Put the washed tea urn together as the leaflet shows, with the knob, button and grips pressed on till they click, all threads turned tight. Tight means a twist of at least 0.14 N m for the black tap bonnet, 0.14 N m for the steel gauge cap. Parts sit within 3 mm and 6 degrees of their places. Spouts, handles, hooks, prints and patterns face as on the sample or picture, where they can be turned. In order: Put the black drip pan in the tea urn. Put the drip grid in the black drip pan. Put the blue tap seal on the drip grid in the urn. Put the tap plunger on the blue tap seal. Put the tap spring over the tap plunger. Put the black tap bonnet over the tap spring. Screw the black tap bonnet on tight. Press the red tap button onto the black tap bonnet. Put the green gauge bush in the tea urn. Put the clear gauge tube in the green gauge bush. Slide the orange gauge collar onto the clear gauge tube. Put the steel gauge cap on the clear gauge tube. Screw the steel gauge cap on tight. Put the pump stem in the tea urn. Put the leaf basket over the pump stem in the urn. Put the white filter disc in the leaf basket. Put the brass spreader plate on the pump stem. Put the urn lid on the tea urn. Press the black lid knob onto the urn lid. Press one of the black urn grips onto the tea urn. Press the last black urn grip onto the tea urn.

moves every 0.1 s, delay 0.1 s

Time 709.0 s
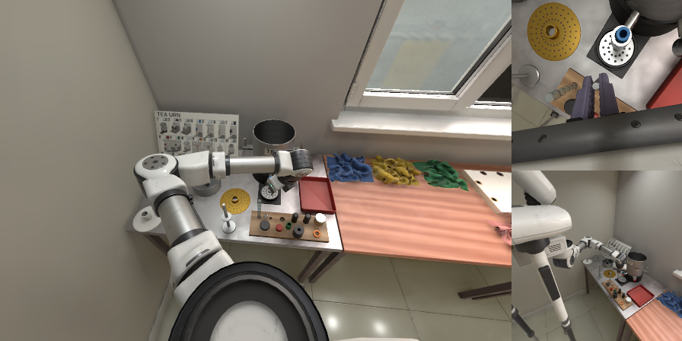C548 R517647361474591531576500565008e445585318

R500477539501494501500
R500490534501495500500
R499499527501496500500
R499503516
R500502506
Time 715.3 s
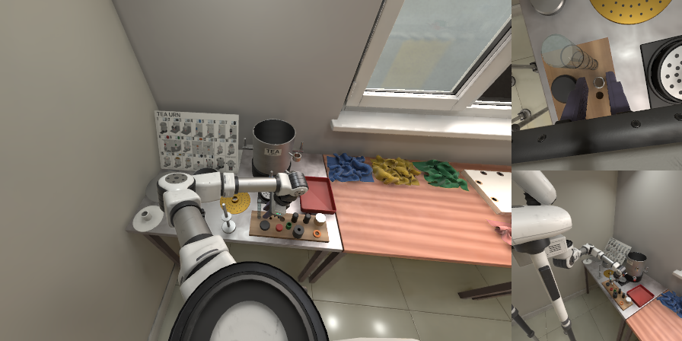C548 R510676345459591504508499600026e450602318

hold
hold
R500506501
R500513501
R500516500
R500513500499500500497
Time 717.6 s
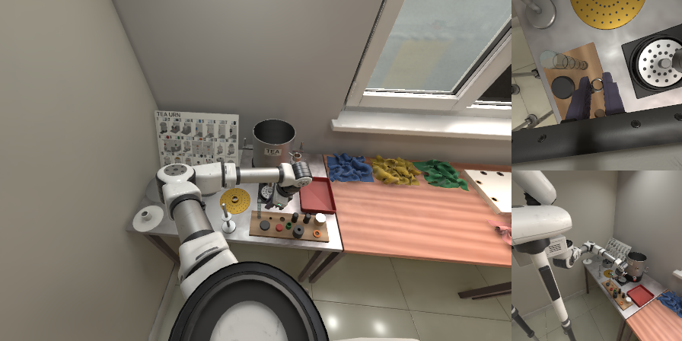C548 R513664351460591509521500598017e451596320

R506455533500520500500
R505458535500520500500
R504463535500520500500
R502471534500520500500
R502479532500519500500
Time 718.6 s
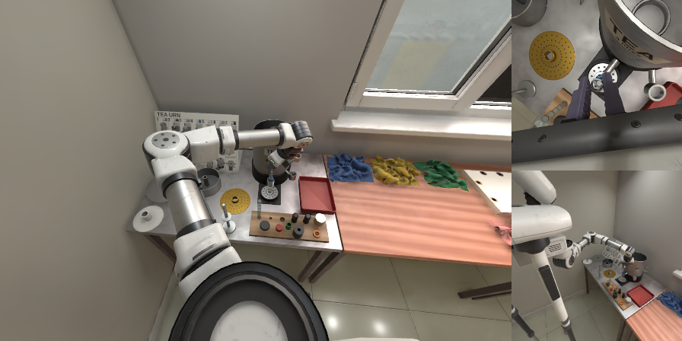C548 R516640378470591528570501572017e453573323

hold
hold
R500506500
R500511500
R500513500
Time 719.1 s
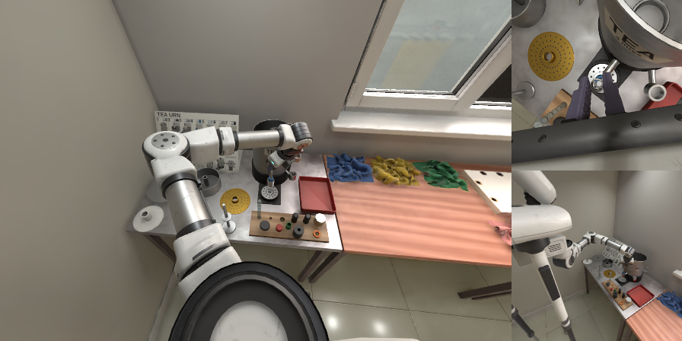C548 R516642378470591529570500571017e453573323

R500511500
R500510499
R500510500
R500514500
R500518500
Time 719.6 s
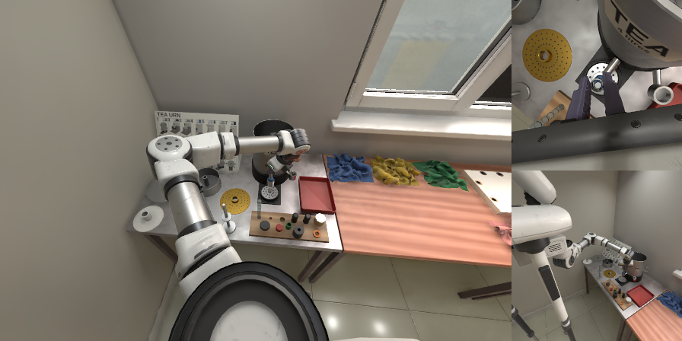C548 R516647378470591529570500571017e453576323

R500519500
R500517500
R500511500
hold
hold
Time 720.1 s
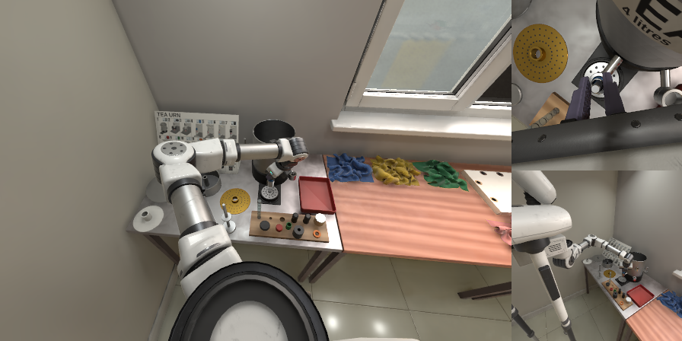C548 R516655378470591529570500571017e454581324

R500500500500500500509
hold
hold
hold
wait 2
R500486500
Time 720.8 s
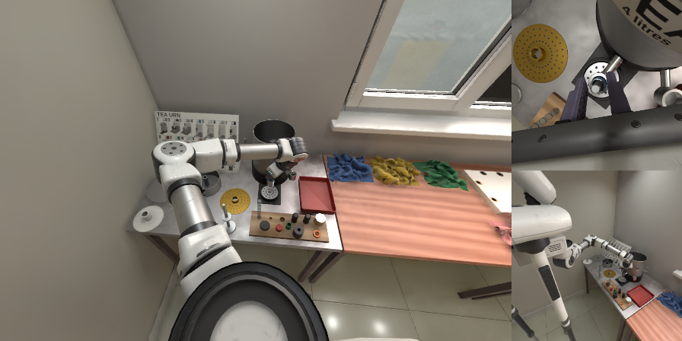C548 R516655378470591529570500571026e454581324

R501472499
R505466495499500499500
R510473488
R515485478498499498500
R519498469497499497528
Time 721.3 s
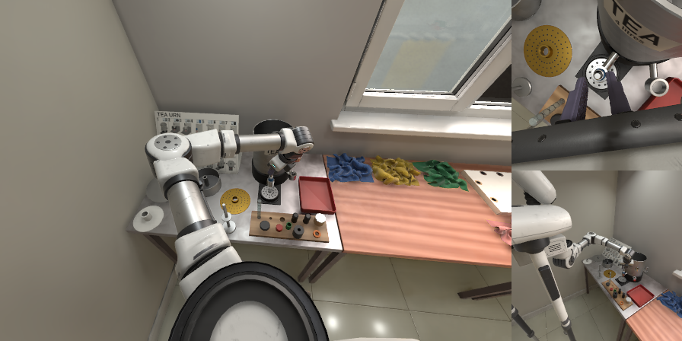C548 R518643375471591528570500571026e454575323

R522510461497500497500
R523518456496500497500
R523524453496500497500
R522527453496500496500
R521530453496500496500
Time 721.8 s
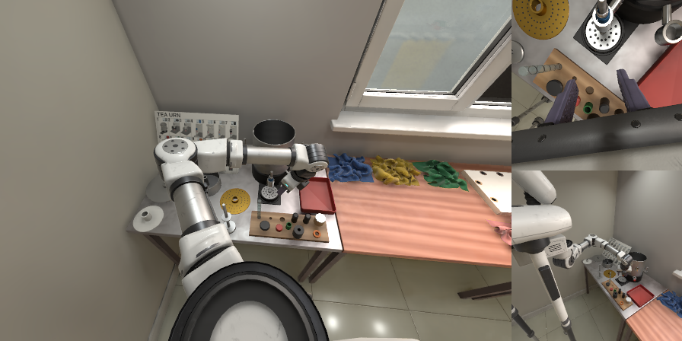C548 R529650355476594523570500572054e456579325

R521531454496500496500
R520532456497500497500
R519531458497500497500
R516527464497500497500
R513522471
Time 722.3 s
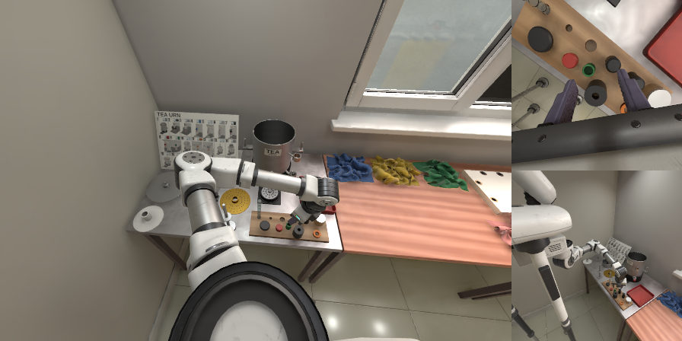C548 R540665333482597518570500572054e461591327

R508513483499500499500
R503505493
hold
hold
hold
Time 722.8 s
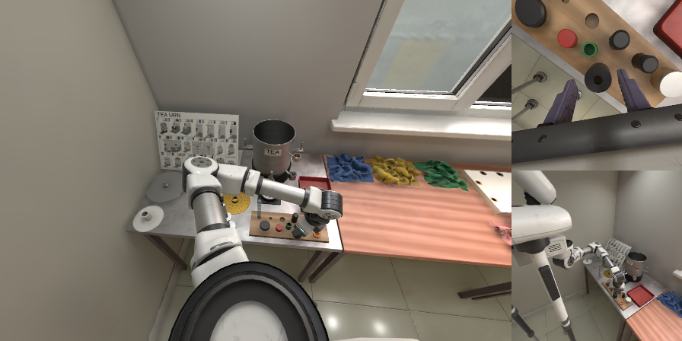C548 R542670327483597517570500572054e465596328

R500506501
R500512501
R500514500
R500512500500500500495
R500508500
hold
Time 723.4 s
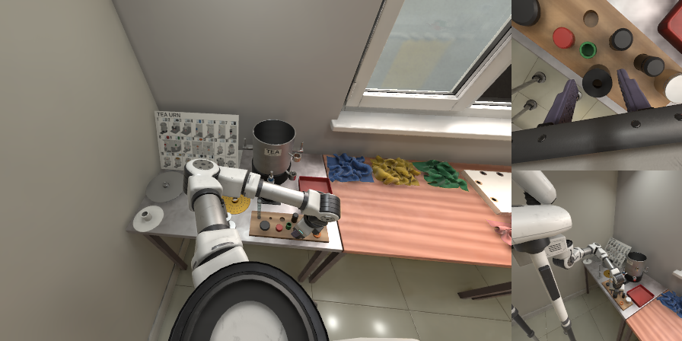C548 R542675327483597517570500572054e465599327

hold
hold
R500500500500500500495
hold
R500500500500500500495
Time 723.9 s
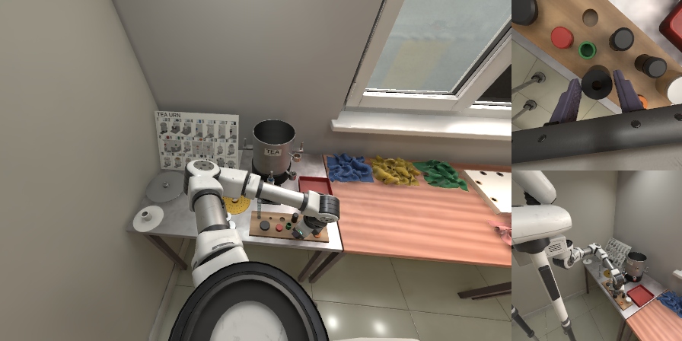C548 R542676327483597517570500572044e465599327

hold
R500500500500500500495
hold
hold
R500490500
R500479500
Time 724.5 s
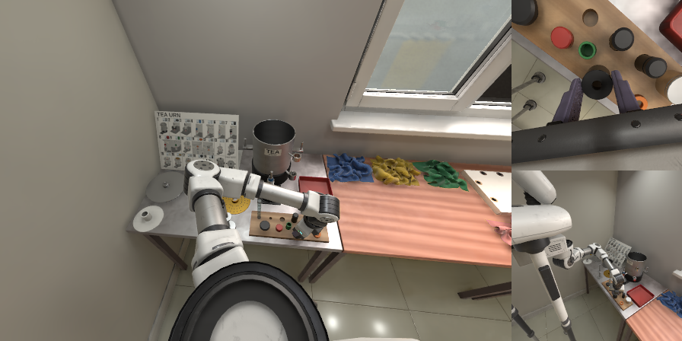C548 R542676327483597517570500572039e465599327

R500468504499500499500
R499464509
R494460519499501499500
R488459528
R483460536
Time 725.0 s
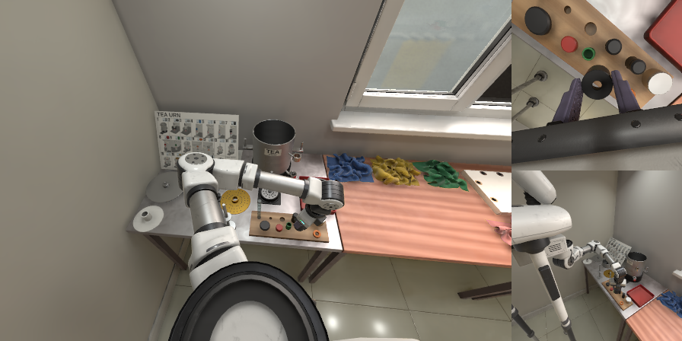C548 R542661330484598516570500571039e462591327

R480463540500501500500
R478466543
R477468545501501501500
R476471546501501501500e487485492
R475475546501501501500
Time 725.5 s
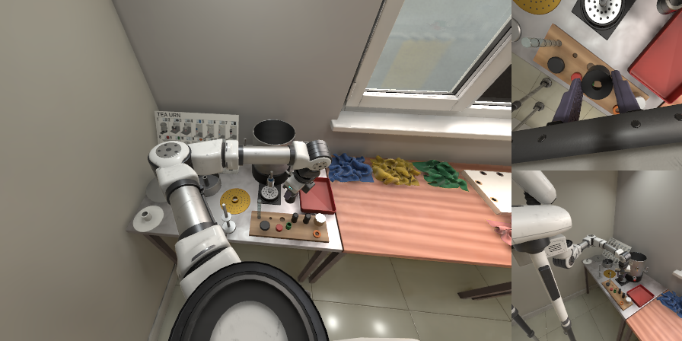C548 R532642350485598516571500570039e453580323

R475479547
R475484547501501501500
R478493542
R482503534
R489514520
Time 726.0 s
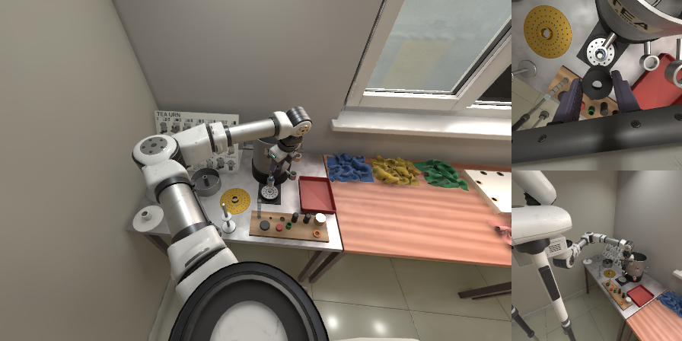C548 R519632373484597517573500569039e449574321

R495522508
R500525501
R501523500
R501514499
R500505500
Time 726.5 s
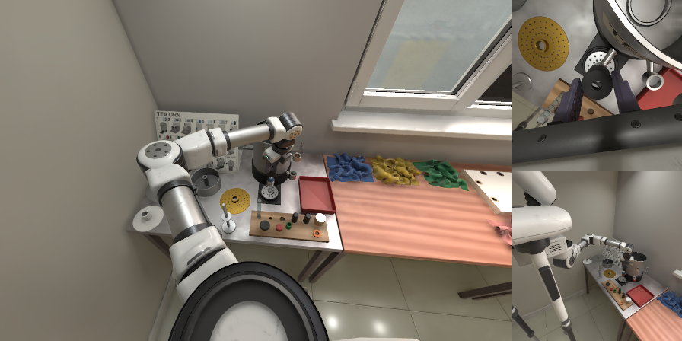C548 R516642378483597517573500569039e449579321

hold
hold
R500505499
R500509499
R500510499
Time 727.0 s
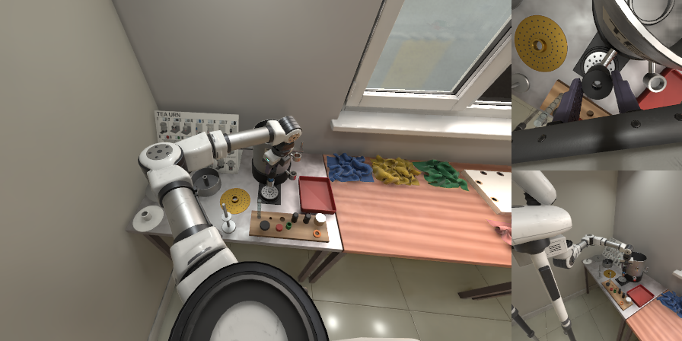C548 R516644378483597517573500569039e449580321

R501508500
R500506501
R500504501
R499504500
R500504499
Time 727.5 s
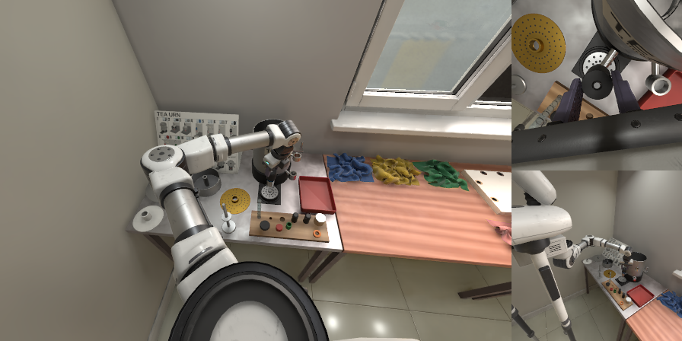C548 R516648378483597517573500569039e450582321

R500506499
R500506500
R499506500
R499505500
R500504500
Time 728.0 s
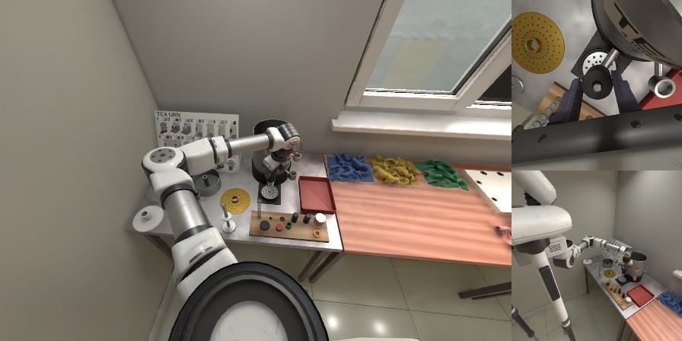C548 R516651378484597517573500569039e450583321

R500504500
hold
hold
R500501501500518500500
R501501501500536500500
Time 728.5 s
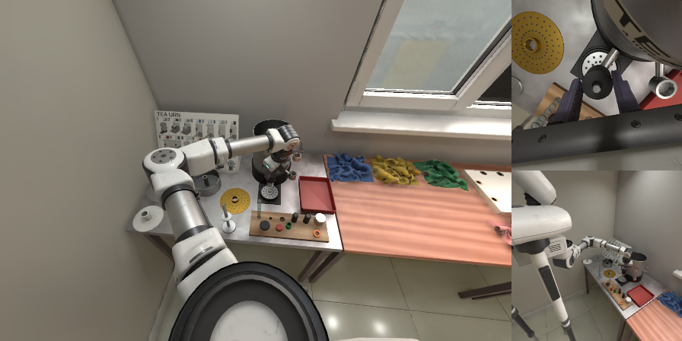C548 R516651378484597517573500568039e450584321

R501501501501551500500
R502501501500556500500
R502501500500558500500
R502501500500559500500
R502501499500559500500
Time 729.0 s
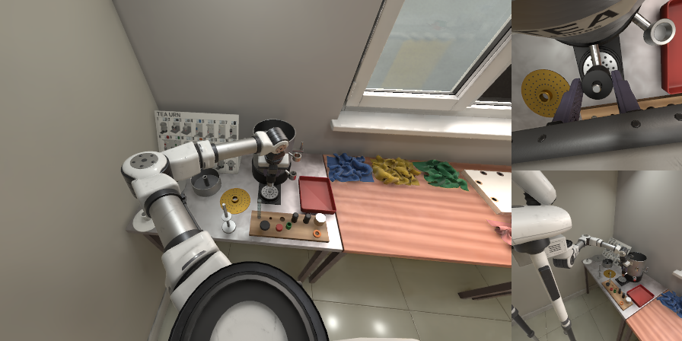C548 R517652378503597524599501486039e442581315

R502501499500558500500e490506491
R501501499500554500500
R501501499500547500510
R501500499500529500508
R500500500500509500500
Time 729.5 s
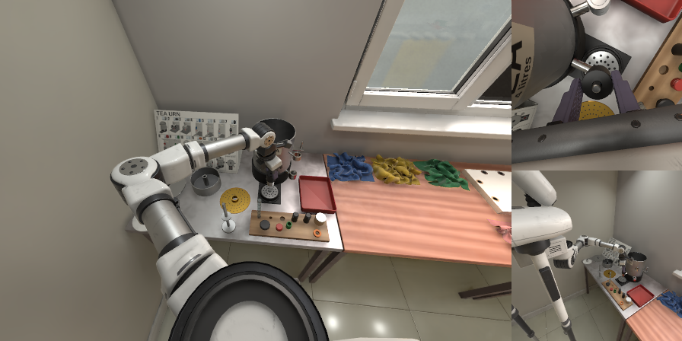C548 R517651378520597513550501414039e438582312

R500500501500488500500
R499500501500473500500
R499500501500459500500
R499500501500449500500
R499500501500445500500
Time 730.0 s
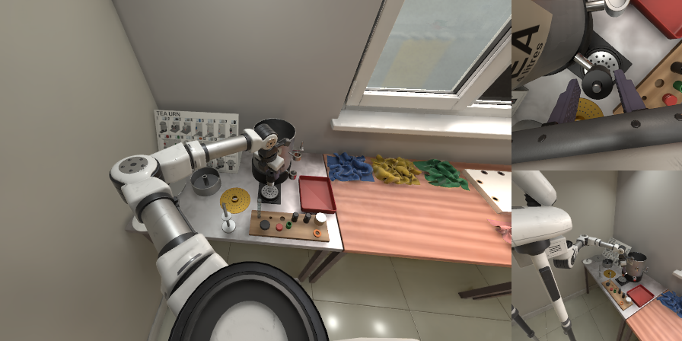C548 R517651378514597519578501438047e438581312

R499500501500444500500
R498500500500443500500
R498500500500443500500
R497500500500443500500
R498500499500445500500e518512513
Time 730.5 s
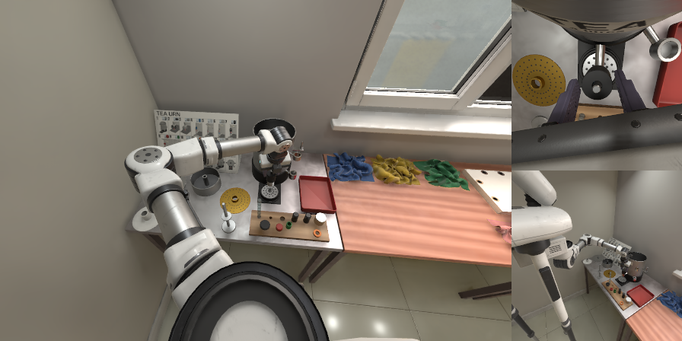C548 R516651378493597523596500529047e444579317

R499500499500452500500
R500500499500463500495
R499500500500479501500
R500500499500493500500
R500500500500501500500
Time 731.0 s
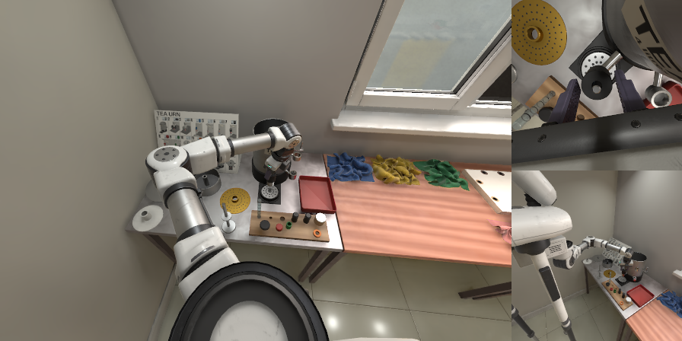C548 R516651378481597515560500580045e451583322

R500500500500505500495
R500500500500515500500
R500500501500527500495
R501500501500540500500
R501501501500550500500
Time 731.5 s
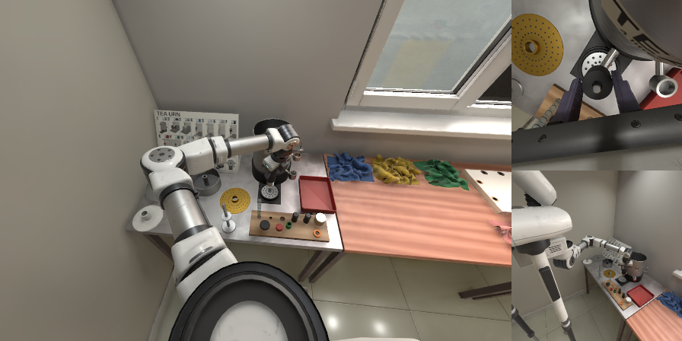C548 R516651378485597519578500562039e449582321

R502501501500555500500
R502501500500556500500
R502501500500556500500
R502501499500556500500
R502501499500555500500
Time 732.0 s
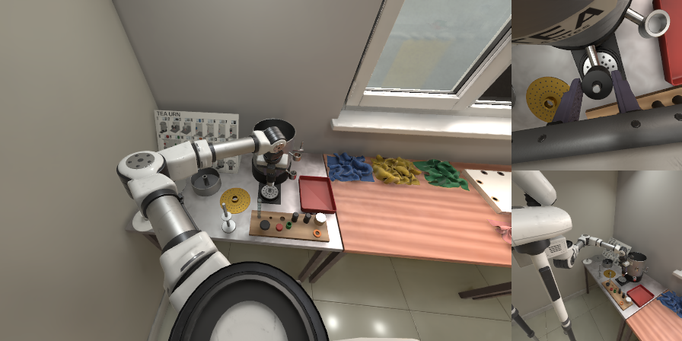C548 R517651378506597523596500473039e441580314

R501501499500554500500
R501501499500547500500
R501500499500538500500
R501500499500522500500
R500500500500509500500
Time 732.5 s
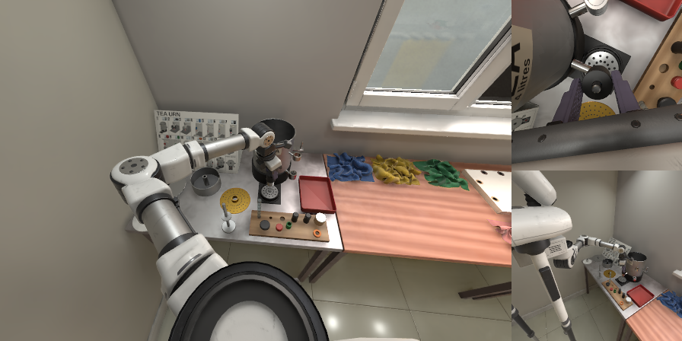C548 R517651378521597512549500413039e438582312

R500500500
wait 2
R500500500500499500510
R500500500500496500508
R500500500500486500500
R499500501500473500500
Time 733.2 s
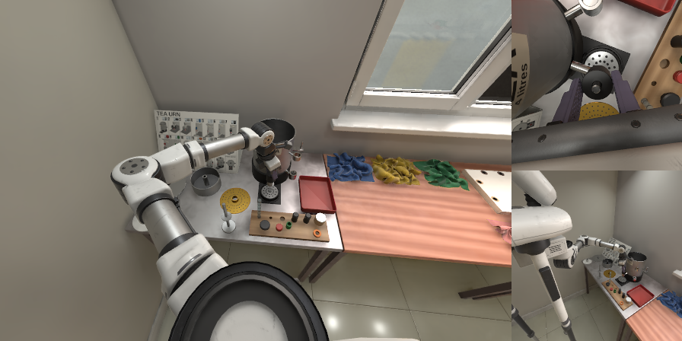C548 R517651378521597512548501412039e438582312

R499500501500459501500
R499500501500450500500
R499500501500445500500
R498500501500443500500
R498500500500443500500
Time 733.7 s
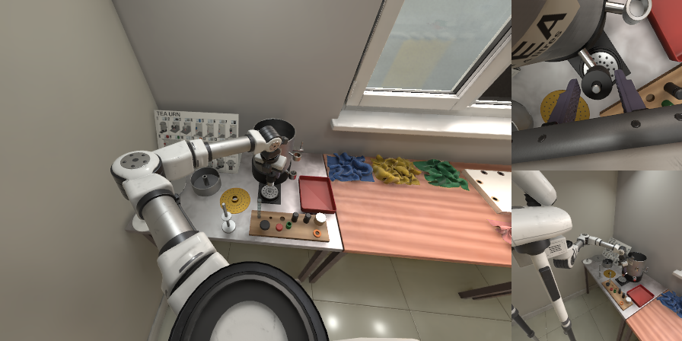C548 R517651378509597522593500463047e440579313

R498500500500444500500
R498500500500444500500
R499500499500445500500
R499500499500452500500
R499500499500462500495e511516507
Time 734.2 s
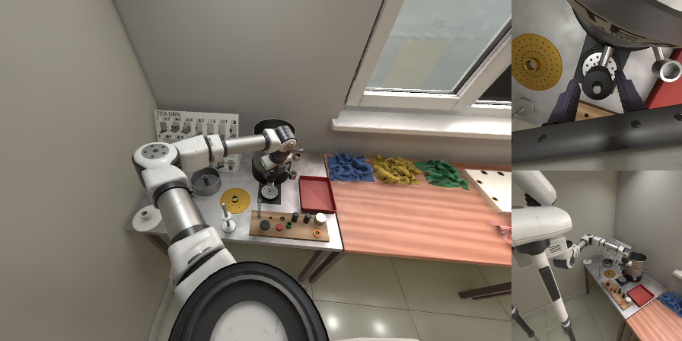C548 R516651378487597520584500555047e448578320

R499500500500479500500
hold
R500500500500501500500
R500500499500505500495
R500500500500515500500
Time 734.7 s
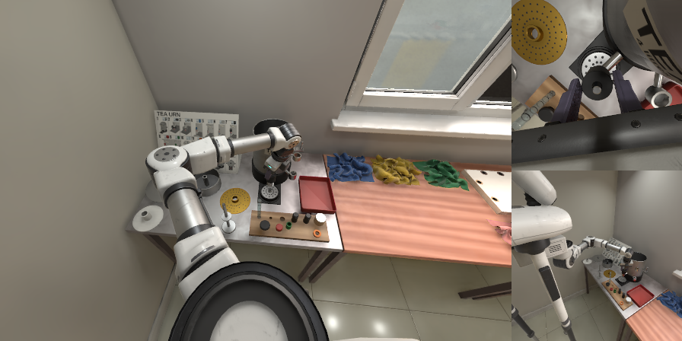C548 R516651378481597515560500580042e451583322

R501500500500527500495
R501500501500540500500
R502501501500550500500
R502501500500555500500
R502501500500556500500
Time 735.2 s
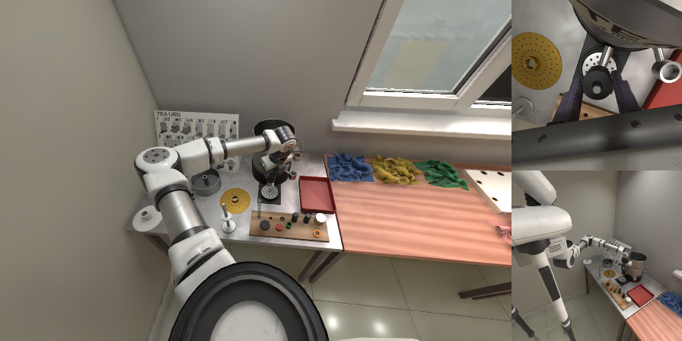C548 R516651378491597522592500539039e446581319

R502501500500556500500
R502501499500556500500
R502501499500556500500
R501501499500554500500
R501501499500547500500
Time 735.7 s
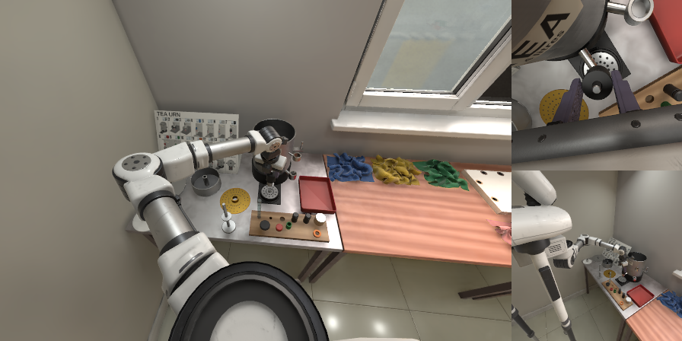C548 R517651378512597521585500447039e439580313

R501501499500537500510
R500500499500521500508
R500500499500506500500
R500500500500488500500
R499500501500473500500
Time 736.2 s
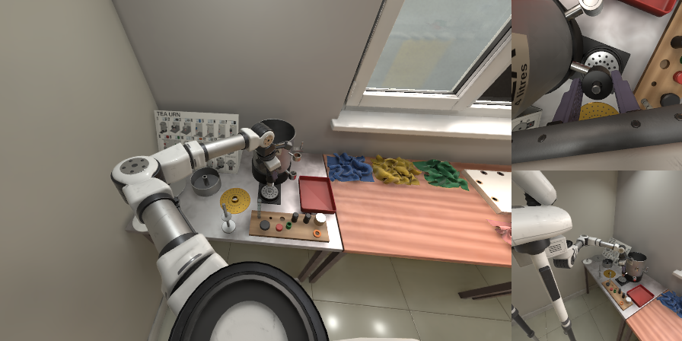C548 R517652377521597512548501412045e438582312

R499500502500459500500
R499500501500450500500
R499500501500445500500
R498500501500443501500
R498500501500443500500
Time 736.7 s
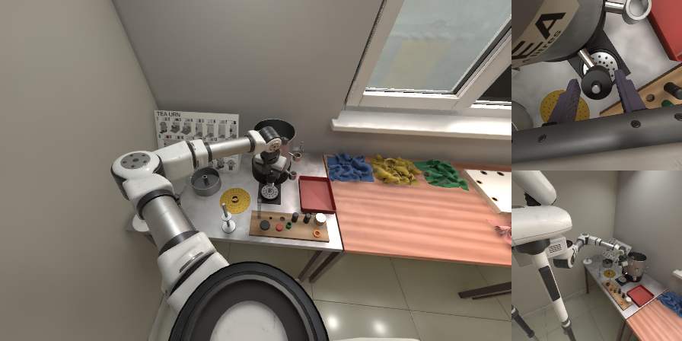C548 R517652378509597522593500462047e440579313

R499500500500443500500
R498500499500443500500
R498500499500445500500
R498500499500452500500e515515510
R500500499500463500495
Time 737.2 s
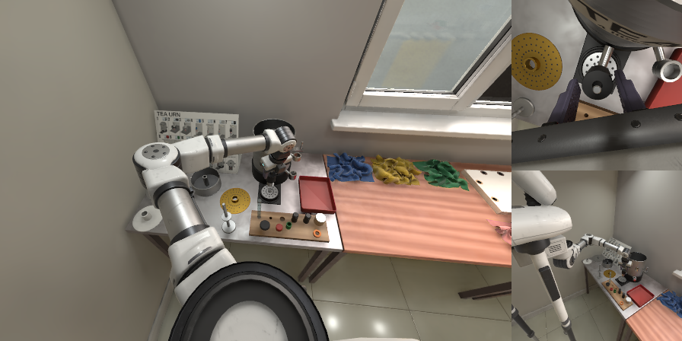C548 R516652378487597520583500555047e448579320

R500500499500479500500
hold
R500500500500500500500
R500500500500501500495
hold
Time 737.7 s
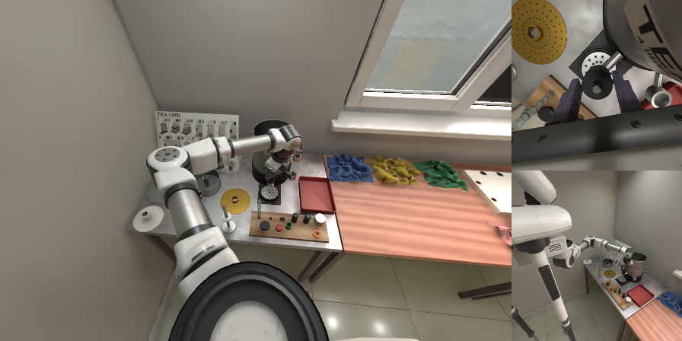C548 R516652378481597515560500580042e451583322

R500500500500500500495
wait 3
R500500500500513500500
R500500501500528500500
R501501501500542500500
R501501501500550500500
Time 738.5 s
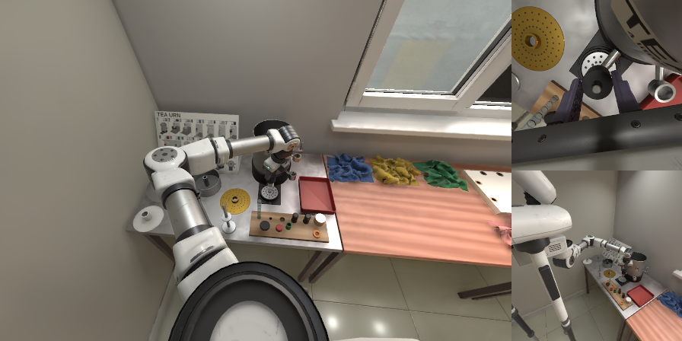C548 R516652378484597518573500568039e450583321

R501501501500555500500
R502501500500556500500
R502501500500556500500
R502501500500557500500
R502501499500557500500
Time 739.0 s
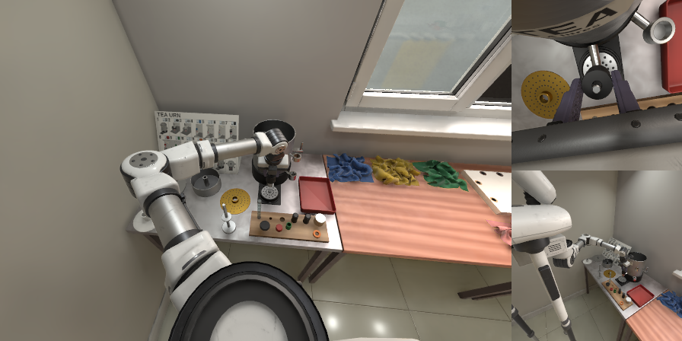C548 R517653378504597524599500484039e441581315

R501501499500555500500
R501501499500548500500
R501501499500538500510
R501501499500521500508
R500501500500505500500
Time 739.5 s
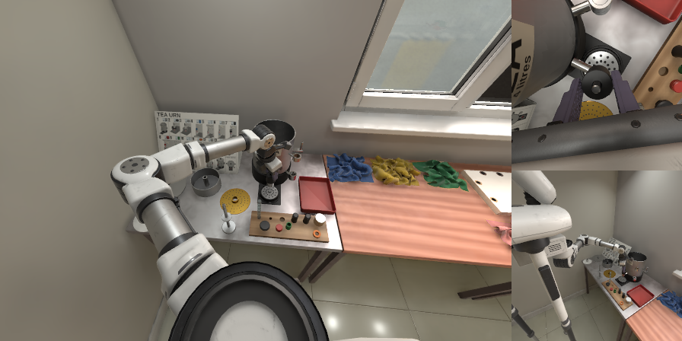C548 R517653378520597513553500415039e438582312

R500501500500487500500
R500500501500473500500e500499500
R499499501500459500500
R499500501500450500500
R498500501500445501500
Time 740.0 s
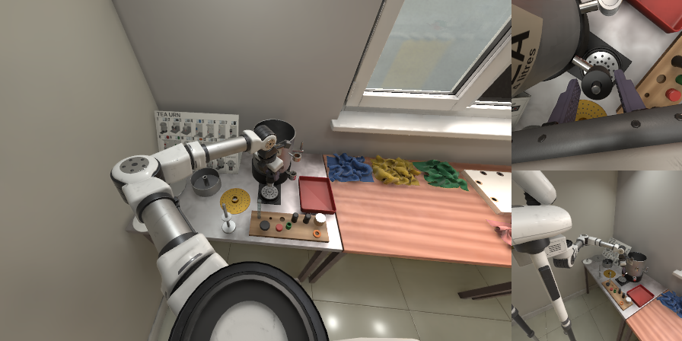C548 R517652378516597517573500431047e438581312

R498500501500444500500e511499511
R498499501500443500500
R499500500500443500500
R498500500500443501500
R498500499500445500500
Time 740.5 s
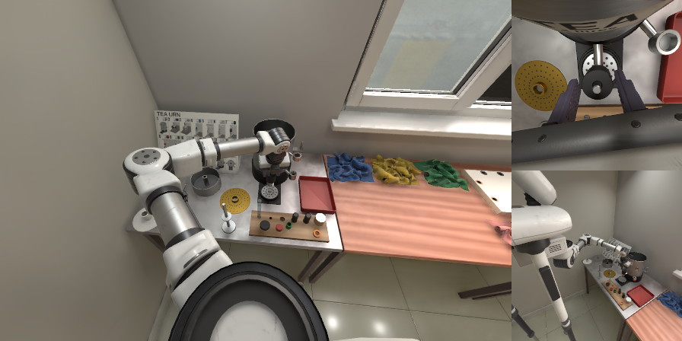C548 R516652378495597523598500520047e444580317

R498500499501452500500
R499500499500463500495
R500500499500479500500
R500500500500493500500
R500500500500501500500
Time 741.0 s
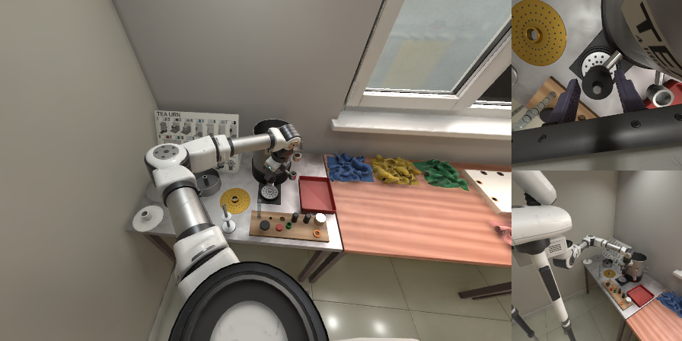C548 R516652378481597515561500580047e451581322

R500500500500505500500
R500500501500515500495
R501500501500527500500
R501500501500540500495
R501500501500550500500
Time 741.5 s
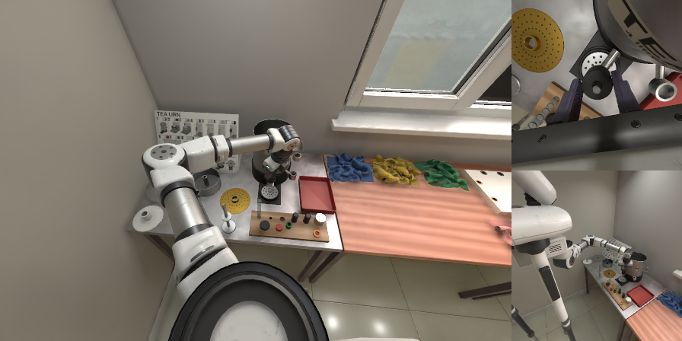C548 R516652378484597518574500567039e450581321

R501500501500555500500
R502500500500556500500
R502500500500555500500
R502500500500556500500
R502500499500556500500
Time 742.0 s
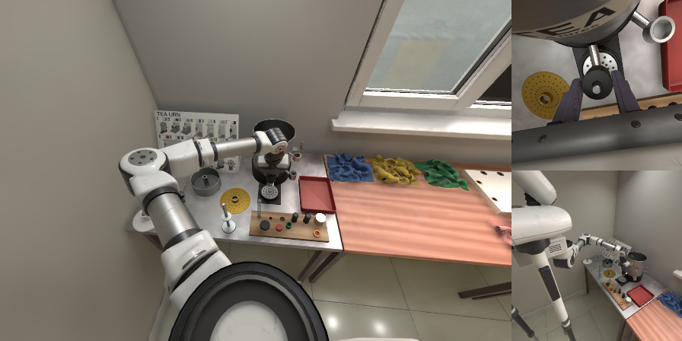C548 R517652378504597524599500483039e441579315

R501500499500554500500
R501500499500547500500
R501500499500538500500
R501500499500522500500
R500500500500509500500
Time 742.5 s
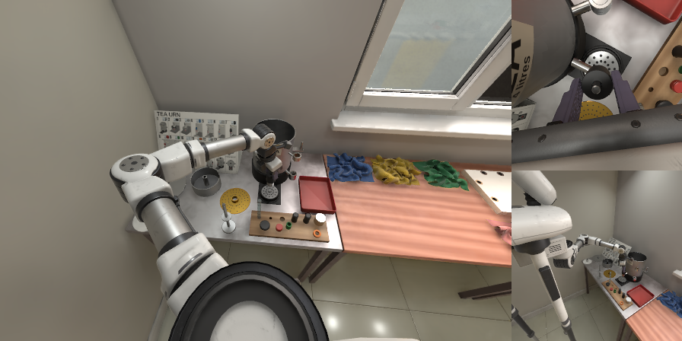C548 R517652378520597513553501415039e439581312

R500500500
hold
hold
R500500500500499500510
R500500500500496500508
R500500500500486500500
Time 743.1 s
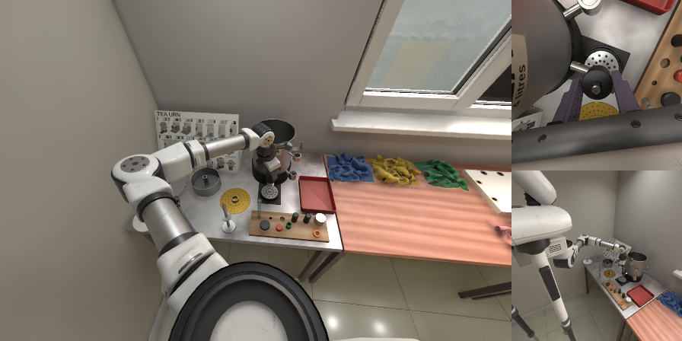C548 R517652378520597511547501412039e439581312

R499500501500473500500
R499500501500459500500e500497501
R499500501500450500500
R499500501500445500500
R498500501500443500500
